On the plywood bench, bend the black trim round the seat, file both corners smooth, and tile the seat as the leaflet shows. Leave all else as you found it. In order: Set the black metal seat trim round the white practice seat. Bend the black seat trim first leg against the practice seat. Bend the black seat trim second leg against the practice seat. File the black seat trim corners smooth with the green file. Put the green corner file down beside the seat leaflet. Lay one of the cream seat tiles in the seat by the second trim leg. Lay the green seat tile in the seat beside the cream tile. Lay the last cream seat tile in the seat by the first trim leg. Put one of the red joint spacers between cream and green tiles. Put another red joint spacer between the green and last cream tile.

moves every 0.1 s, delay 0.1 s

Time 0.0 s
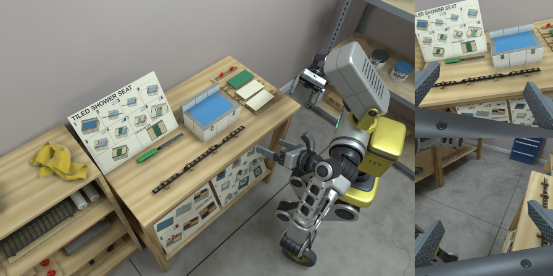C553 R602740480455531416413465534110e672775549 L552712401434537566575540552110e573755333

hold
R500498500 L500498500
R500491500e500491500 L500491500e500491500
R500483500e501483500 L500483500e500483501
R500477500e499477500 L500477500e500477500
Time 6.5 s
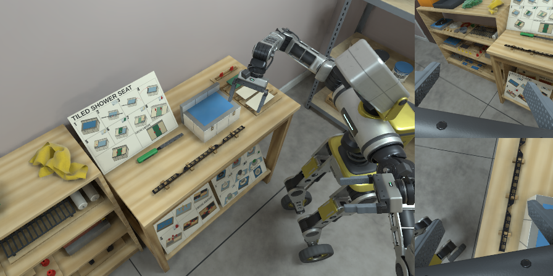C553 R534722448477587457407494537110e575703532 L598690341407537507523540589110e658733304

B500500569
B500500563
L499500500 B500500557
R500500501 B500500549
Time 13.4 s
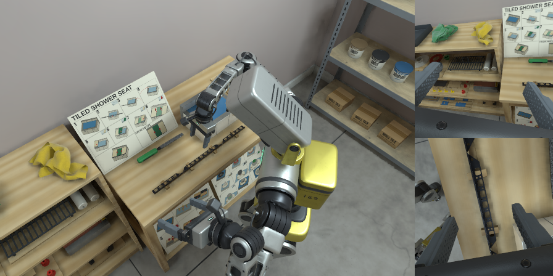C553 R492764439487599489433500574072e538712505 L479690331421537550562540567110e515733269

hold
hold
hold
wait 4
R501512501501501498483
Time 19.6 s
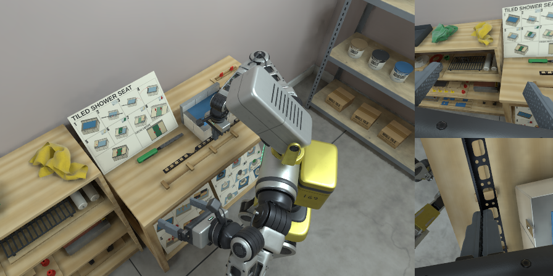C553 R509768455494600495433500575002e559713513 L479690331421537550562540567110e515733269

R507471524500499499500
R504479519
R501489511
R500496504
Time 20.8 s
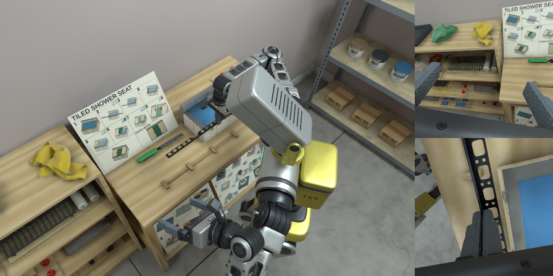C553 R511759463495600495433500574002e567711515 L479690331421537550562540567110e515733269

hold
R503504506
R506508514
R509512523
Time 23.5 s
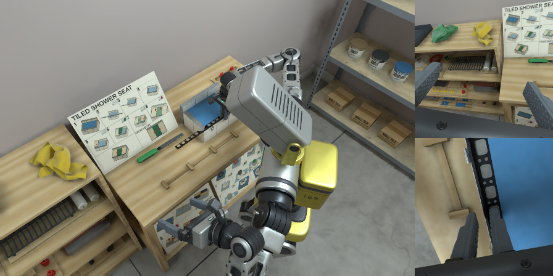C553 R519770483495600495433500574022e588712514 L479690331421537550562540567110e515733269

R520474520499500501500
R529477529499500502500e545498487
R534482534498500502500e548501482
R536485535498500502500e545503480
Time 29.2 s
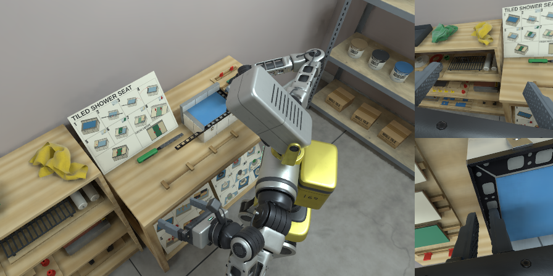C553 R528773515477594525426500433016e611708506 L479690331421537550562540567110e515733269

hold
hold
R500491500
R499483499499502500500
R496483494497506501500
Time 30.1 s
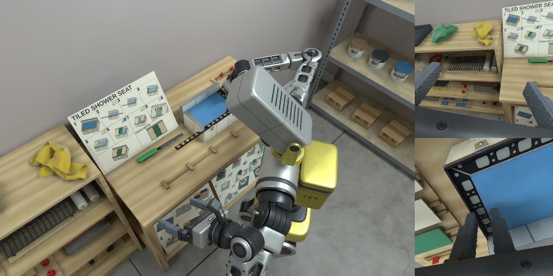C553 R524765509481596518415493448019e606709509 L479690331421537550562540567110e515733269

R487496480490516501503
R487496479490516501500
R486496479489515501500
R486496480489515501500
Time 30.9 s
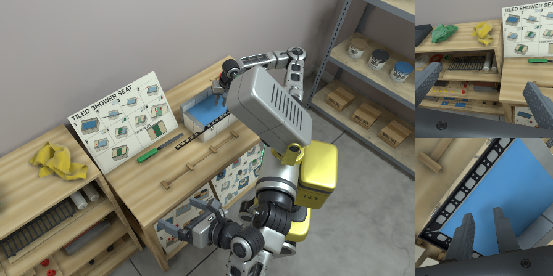C553 R512761491482598497402482495026e591711514 L479690331421537550562540567110e515733269

R486496480490515501503
R486495480489516501500
R485495480489516501500
R485495480490515501500
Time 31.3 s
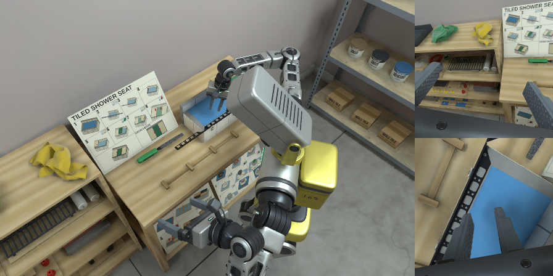C553 R506759482479597486404482521029e585712515 L479690331421537550562540567110e515733269

R485495480490515501504
R485495480490515501500
R485495480490515501500
R485495480490515501500e490498501 Le500500500
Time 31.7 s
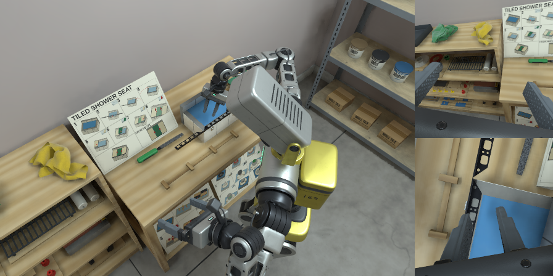C553 R500757474474594477411486544033e580713515 L479690331421537550562540567110e515733269

R485495480489515501504
R485494480489515501500
R485495481490516501500
R485495481490516501500
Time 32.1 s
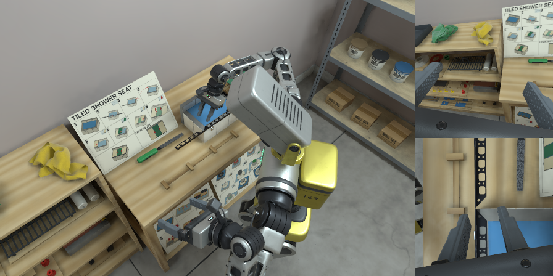C553 R493755465467590470424494565037e575712515 L479690331421537550562540567110e515733269

R486495482490514501500
R491497489494509501500
R496499496
hold
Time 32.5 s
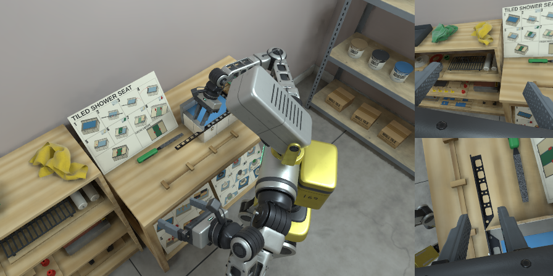C553 R489754460462586467434500575037e572713515 L479690331421537550562540567110e515733269

hold
R496507495501500499496
R491515488502500497485
R486524481503499495500
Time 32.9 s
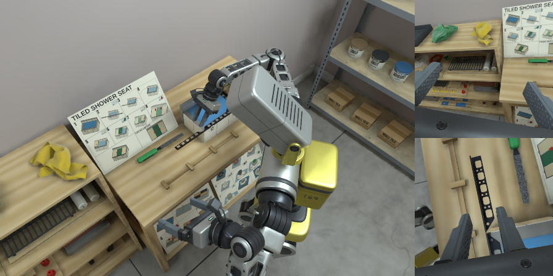C553 R488757458464587468434500575022e568714515 L479690331421537550562541567110e515733269

R484529479504499495496
R486529481504500496500
R490525487503500497500e476505494
R495520494
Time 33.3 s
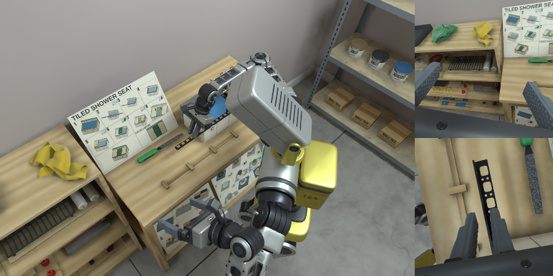C553 R482769450470591472433501575018e554717512 L479690331421537550562540567110e515733269

R498515498
R501509500
R501503500
R500500500
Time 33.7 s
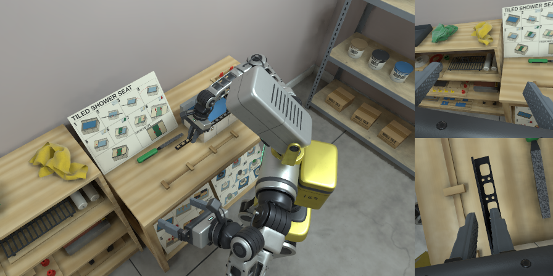C553 R482773449470591473433500575018e553719511 L479690331421537550562540567110e515733269

R500500500500500500482
hold
hold
hold
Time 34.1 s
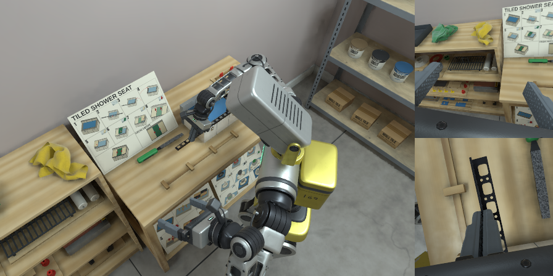C553 R482773449470591472433500574002e553719511 L479690331421537550562540567110e515733269

hold
hold
R497500504500509500500
R494500508500517500500
R493500510500520500500
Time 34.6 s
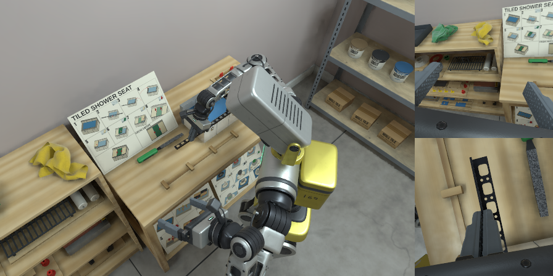C553 R480773451467591476441500581002e553719511 L479690331421537550562540567110e515733269

R494500511500520500500
R495500512500521500500
R496500512500521500500
R497500512500521500500
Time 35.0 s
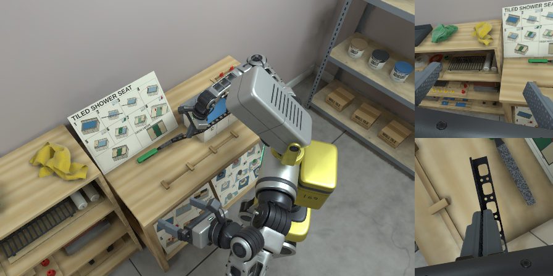C553 R478773456461591486467500594002e553719511 L479690331421537550562540567110e515733269

R498500512500520500500
R499500513500520500500
R500500513500521500500
R501500513500521500500
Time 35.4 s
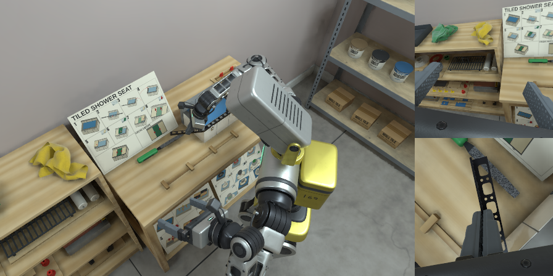C553 R477773461459591498495500600001e553719511 L479690331421537550562540567110e515733269

R502500512500520499500e498498500
R503500512500520499500e496496499
R504500512500521500500
R505500512500521500500
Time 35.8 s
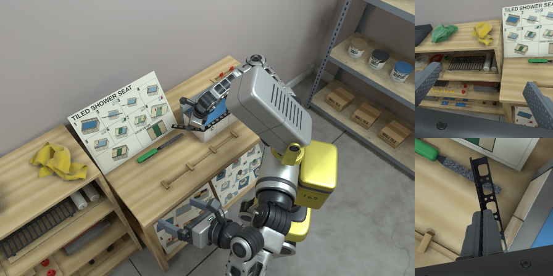C553 R478773467460591509523500597002e552719511 L479690331421537550562540567110e515733269

R506500511500521499500
R507501510500521499500
R508500509500520500500
R510501509500520500500
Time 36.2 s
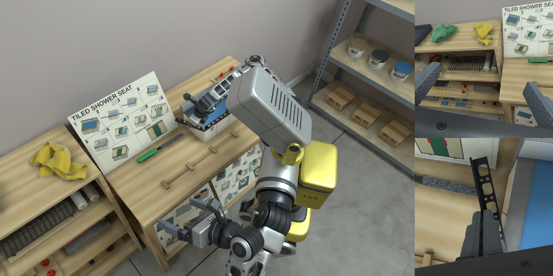C553 R480772472464591521550500587002e551719511 L479690331421537550562540567110e515733269

R510501508500520499500
R511501508499520499500
R510501507499519499500
R507501503500513499500
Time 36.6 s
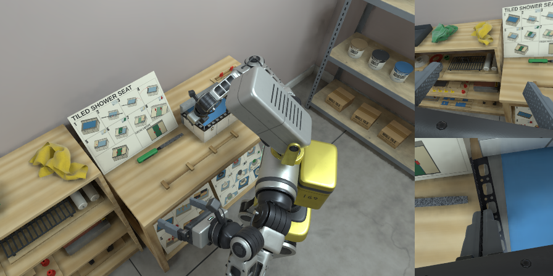C553 R483772476471591529572501569002e551720511 L479690331421537550562540567110e515733269

R504501500500505499514
hold
hold
hold
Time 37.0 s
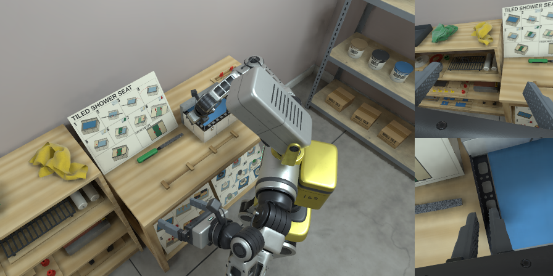C553 R484773476473591531575500566015e550720510 L479690331421537550562540567110e515733269

hold
hold
R499491500
R498484499500499500503
R492483496500494501500
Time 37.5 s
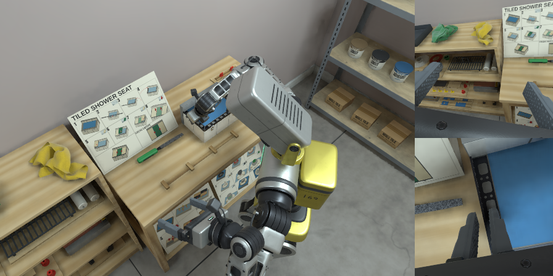C553 R484769476473591531575500567017e550719510 L479690331421537550562540567110e515733269

R487489493500488500505
R482494491500484500500
R480497489500482501504
R479498489500481501500e495496499
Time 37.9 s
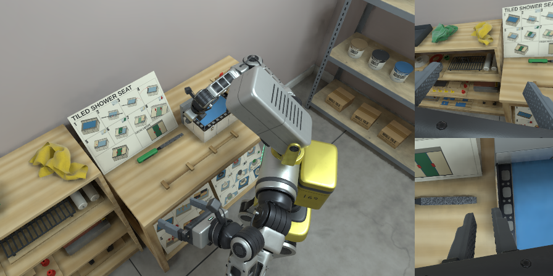C553 R477766472467591524559500581026e547718509 L479690331421537550562540567110e515733269

R479499489500481501504
R480499489500481501500
R480499489500481501504
R480498489500481501500
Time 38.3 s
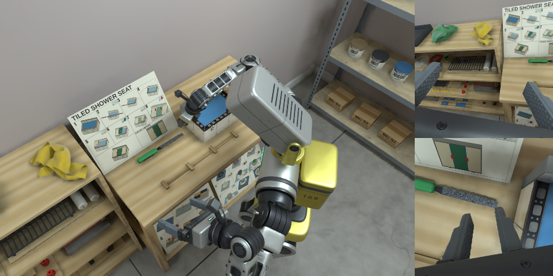C553 R468766468460591514534500594034e544717508 L479690331421537550562540567110e515733269

R480498488500481501503
R480499488500481501500
R480499488500481501504
R480499489500482501500
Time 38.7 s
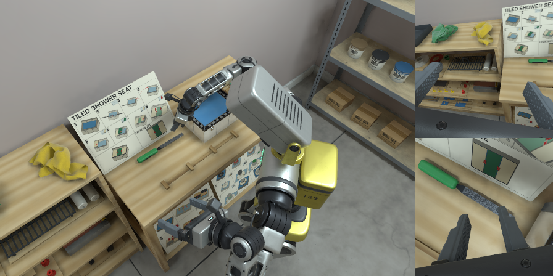C553 R460765462457590502506501600041e540718506 L479690331421537550562540567110e515733269

R481499488500482501504
R481499488500481501500
R481499489500481501504
R481498489500481501500
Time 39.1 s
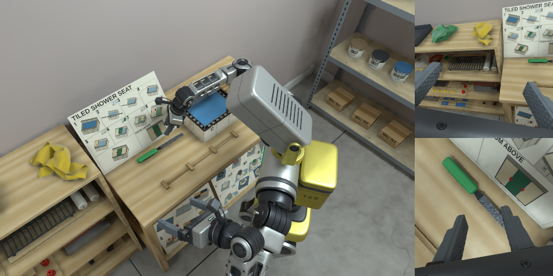C553 R452765457457590490479501598049e535718503 L479690331421537550562540567110e515733269

R482498489500481501504
R482499488500481501500
R482500488500482501503
R481499489500482501500
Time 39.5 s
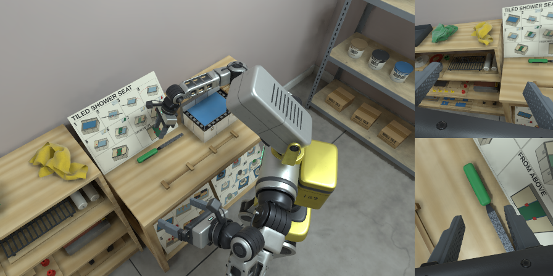C553 R444764452461590479453500588056e529719498 L479690331421537550562540567110e515733269

R483498490500482501500
R490499493500489501500
R497500497500496500500
R500500500
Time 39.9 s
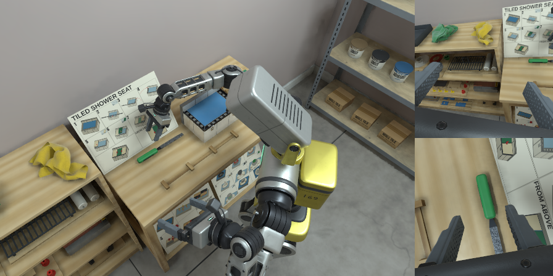C553 R439764449465589472438500579056e524720494 L479690331421537550562540567110e515733269

hold
R500502501
R499510500
R498520499501499499495
R497532497
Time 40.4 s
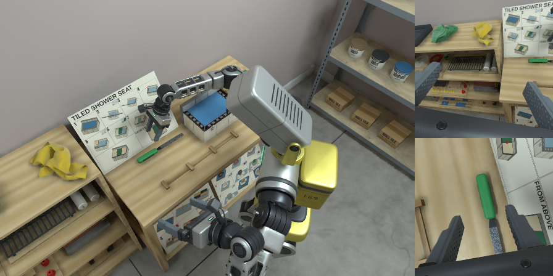C553 R439767449465589472438500579056e524721494 L479690331421537550562540567110e515733269

R496540497501499499500
R497542497501499499500
R497537497501499499497
R498531498
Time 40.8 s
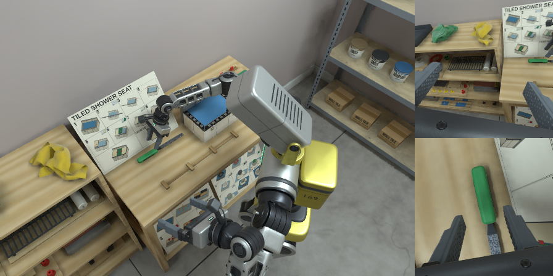C553 R438783448467590473437500578048e522729490 L479690331421537550562540567110e515733269

R499525500500499500500
R500521500
R500518500e498504497
R500511500e499501499
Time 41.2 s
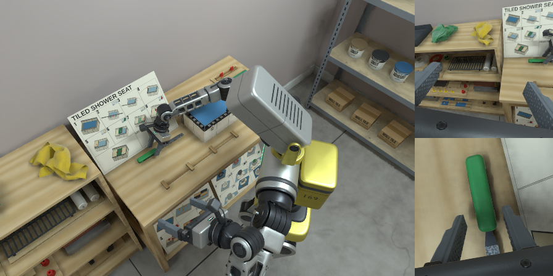C553 R437793447468591473436500577048e521732488 L479690331421537550562540567110e515733269

hold
R500500500
R500500500500500500460
R500500500500500500460
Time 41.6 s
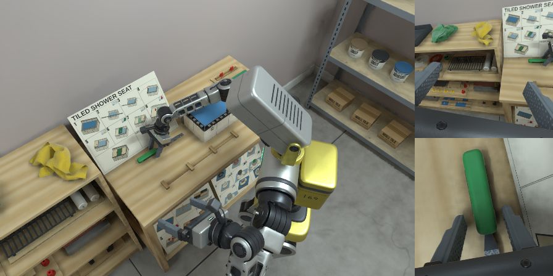C553 R437795448468591473436500577048e521732488 L479690331422537550562540567110e515733269

R500500500500500500461
hold
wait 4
R500488500
R500475500
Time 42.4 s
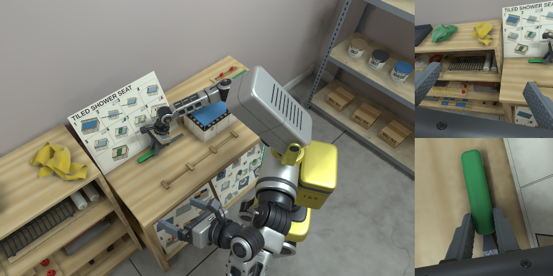C553 R437795448468591473436500577025e521732488 L479690331421537550562540567110e515733269

R500460500
R501453500
R503451502500499501500
R508454504501498501500
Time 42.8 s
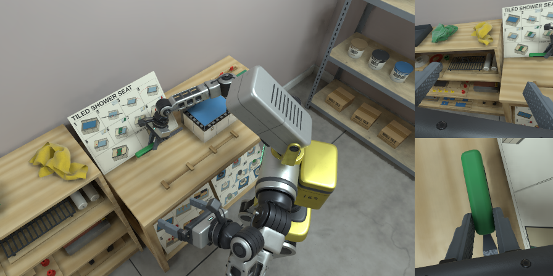C553 R437778448467591473436500577025e522724491 L479690331421537550562540567110e515733269

R519461509502496503500
R529466513502493505500
R537471518503492506500
R541473519503491506500
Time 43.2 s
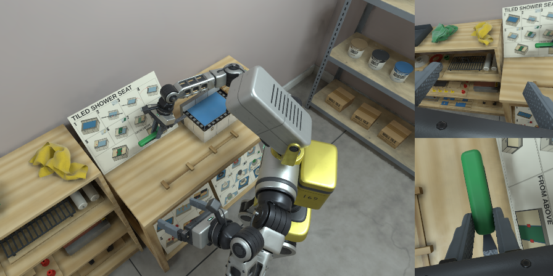C553 R447762452464589473431494572025e533718501 L479690331422537550562540567110e515733269

R543476519503490506500
R543477520503490506500
R544479520504490506500
R545483520504489507500
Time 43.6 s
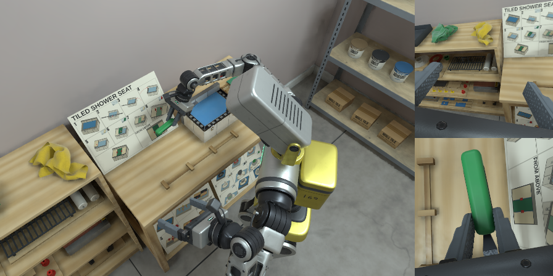C553 R465751461459587472423483561025e552715511 L479690331422537550562540567110e515733269

R545488521504489507500
R546491522503489507500
R547495522503489507500
R548498522504489507500
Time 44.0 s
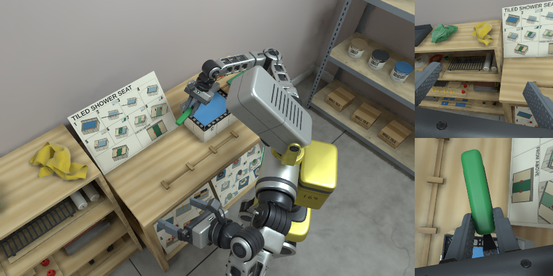C553 R484746470454584470417471547025e577713515 L479690331422537550562540567110e515733269

R548500522504489507500
R548500522504489507500
R548500522504489507500e564491477
R548500521504489507500e559496472
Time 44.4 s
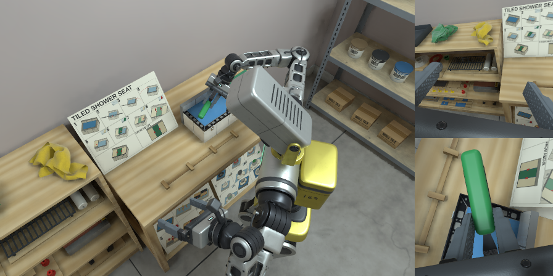C553 R504746480450581468414460531025e606708509 L479690331422537550562540567110e515733269

R549500514503489507500e556499467
R550502507503490506500e551502463
R547509500503491506500e545505461
R543519496503492505500e538508461
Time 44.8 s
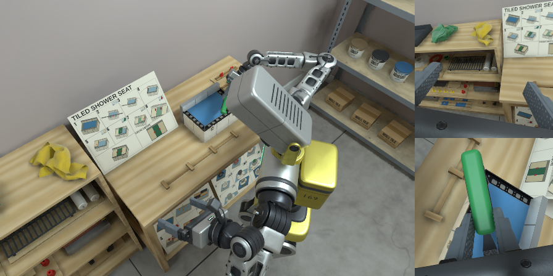C553 R525747485447577464415450516025e628709494 L479690331421537550562540567110e515733269

R537531496502493504500
R532539496502494503500
R525536497502496502500
R519527498502497502500
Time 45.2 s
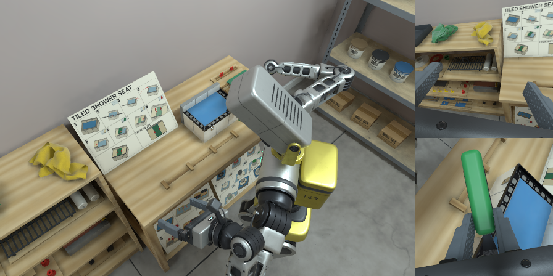C553 R540760484446575461418444507025e638712480 L479690331422537550562540567110e515733269

R511514499501498501500
hold
R500501500
hold
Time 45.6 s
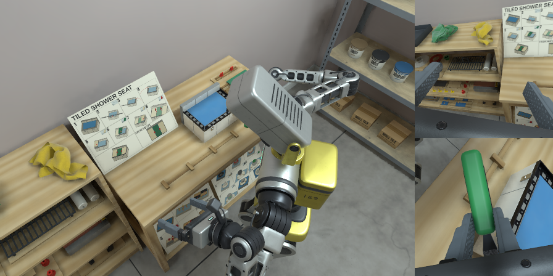C553 R544765483446574461418443504025e640712478 L479690331421537550562540567110e515733269

R499501500
R495506501
R491512502
R491513507
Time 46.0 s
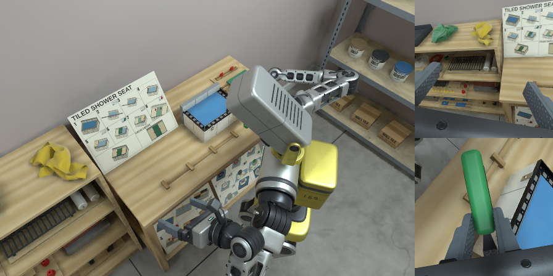C553 R543768483446574461418443504025e638713481 L479690331421537550562540567110e515733269

R493511511
R495509515
R496506514
R497503497e499504501
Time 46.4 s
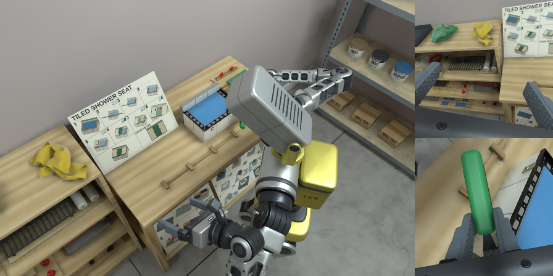C553 R540772488446574461418443504025e635714486 L479690331421537550562540567110e515733269

R498501475
R497500463499500500500
R498500466
R500500493499499500500
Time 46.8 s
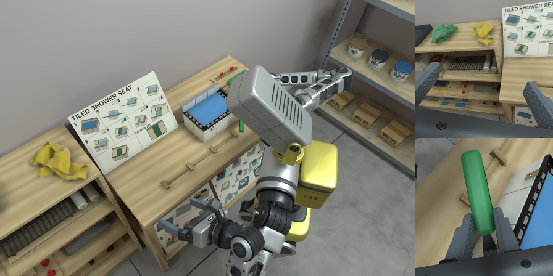C553 R539773478446574461418443505025e636712484 L479690331421537550562540567110e515733269

R501500522
R502500537
R502500533499499500500e495509507
R500500507
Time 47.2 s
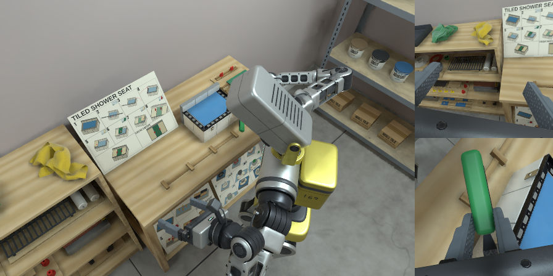C553 R539773487446574460418443504025e635714486 L479690331421537550562540567110e515733269

R497500479
R497501463499499500500
R497500466
R499500493
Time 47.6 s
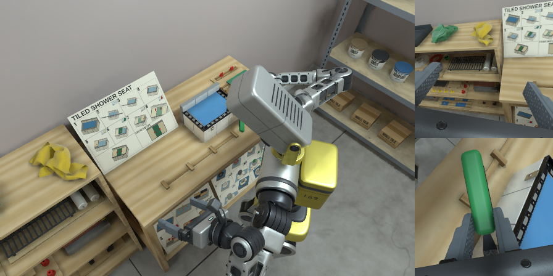C553 R539773478446574460418443504025e636712484 L479690331421537550562540567110e515733269

R501500521
R502501536e495509507
R501501534498499501500e494511508
R499500508
